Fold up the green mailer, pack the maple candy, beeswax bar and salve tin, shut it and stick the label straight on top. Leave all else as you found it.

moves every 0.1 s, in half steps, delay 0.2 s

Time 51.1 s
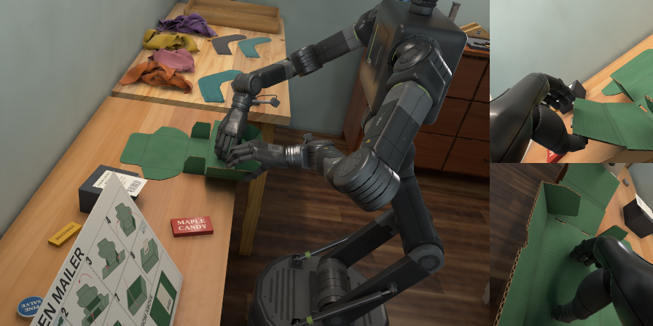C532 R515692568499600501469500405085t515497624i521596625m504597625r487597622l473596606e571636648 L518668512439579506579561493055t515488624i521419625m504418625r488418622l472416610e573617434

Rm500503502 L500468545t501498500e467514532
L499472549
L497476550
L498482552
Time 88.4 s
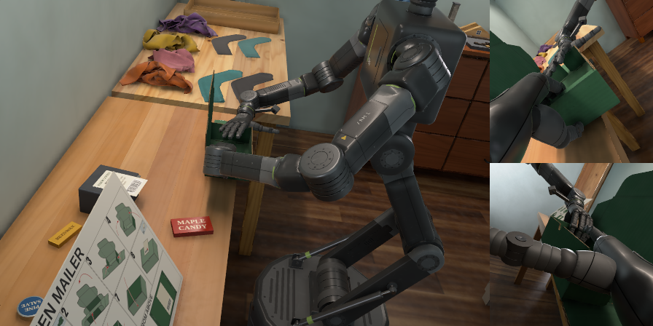C532 R521695579500575434468437429096t622501540i527644597m504653602r482645598l463628578e594648650 L510689537504592540492540409020t515470623i521434625m504436625r488435621l472433610e559627452

L500500500504500499500t500499500i500501500m500502500r500502500l500503500
Rl499498502 L500502500515500499500t500504501i500501500m500499500r500504500l500504500
Rl502504495 L502506499525500497500t500494499i500502500m500501500r500506500l500505500
Rl506506495 L501510497518500497500t502482494i500508497m500504498r500504500
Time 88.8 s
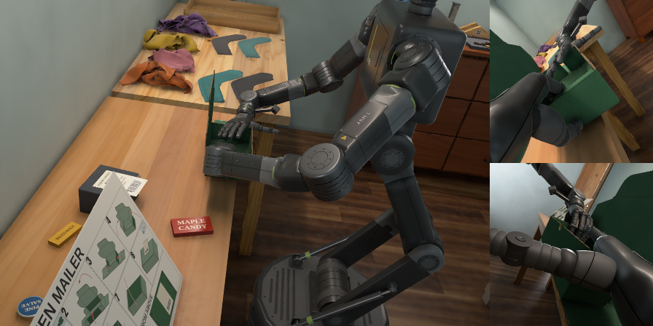C532 R521695579500575434469437429096t622501540i527644597m504653602r482645598l457616592e594648650 L510689537504591541492541409015t516467623i521437624m504438624r488435621l472433610e559627452

Rl508506494 L499512498508500499500t502479493i499509497l500502499
Rl507508491 L500516500t502478492i499509497m500505498r500501500l501504499
Rl504504494 L500520500500498500500r500501500
Rl497503495 L501522502493498498500t502478492l500502500e494496502
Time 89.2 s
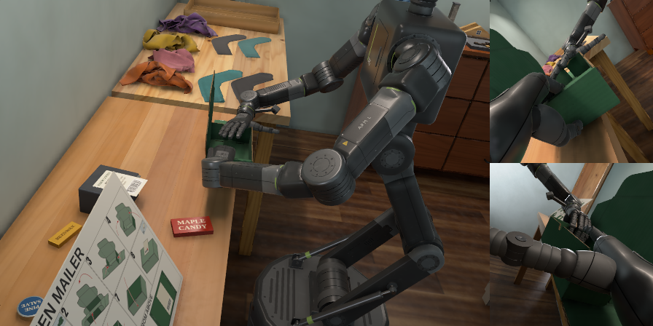C532 R521695580500575434469437429096t622501540i527644597m504653602r482645598l463622587e594648650 L510689537505586551492551414012t516468623i521440623m504441623r488440621l472436610e561631454

Rl492499500 L501524502487498499500i500508498
Rl493497504 Lt502480493
Rl494494507 L503522501497500499500t501483494i500507499
Rl495495506 Lt501484494i500506499
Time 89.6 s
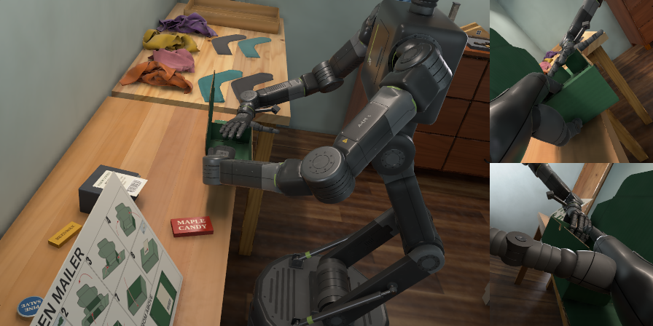C532 R521695579500575434468437429096t622501540i527644597m504653602r482645598l463626580e594648650 L510690537504589546492546412008t516465622i520440623m504443623r488441621l472436609e560629453

Rl497494507 Lt501486495i500506499m500500501
Rl501496504 Lt501487496i500506499
Rl505500501 Lt500488496i500505499
Rl508505495 Lt500489497i500505499m500499500
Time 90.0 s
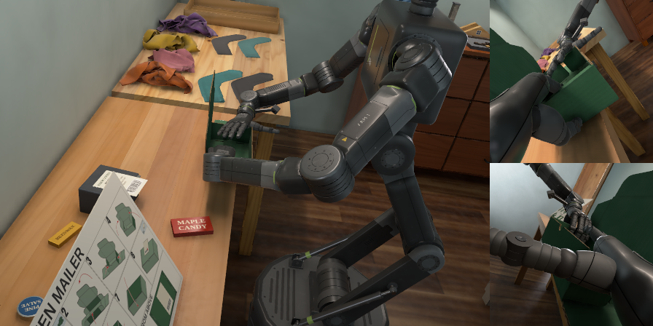C532 R521695579500575434469437429096t622501540i527644597m504653602r482645598l456621587e594648650 L509690536503590544491544411008t517464622i521439624m504442623r488441621l472436609e559628453

Rl510505494 Lt500490497i500505499l500501500
Rl508505494 Lt500495499i500502500
Rl502504495 Lt500499500i499500500m500501500l500499500
Rl494503496 Lt500501500i500499500m500499500r500499500
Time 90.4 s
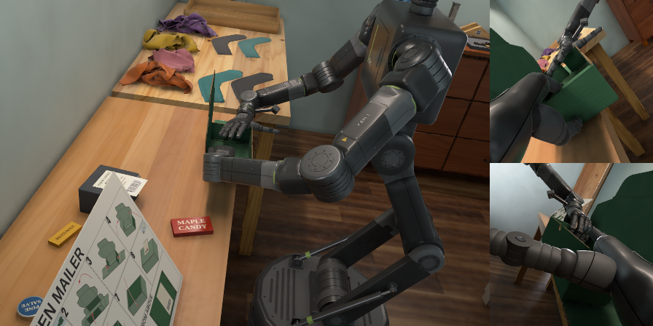C532 R521695579500575434468437429096t622501540i527644597m504653602r482645598l464622586e594648650 L509690536503590544491544411009t517465623i521439624m504441624r488441621l472436609e559629453

Rl492500499 Lt500502500i500499500r500498500l500498500
Rl492498501 Lm500497500r500497500l500498500
Rl494495505 Lt500502500i500498500m500496500r500496500l500497500
Rl495492508 Lt499511501i500491500m500488501r500487500l500492500
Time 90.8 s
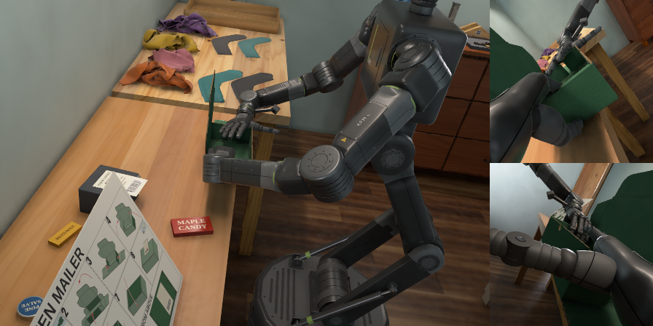C532 R521695579500575434468437429096t622501540i527644597m504653602r482645598l462626581e594648650 L509691537503589545491545411014t517467623i521435625m504441624r488440621l472434609e559629453

Lt499521501i500482500m500483501r500482500l499486500
Rl501496505 Lt498528502i500479500m500484502l501484499
Rl507499503 Lt498532502i500486500m500489501r500490500l501486498
Rl511502500 Lt498534502i500498500l501495500
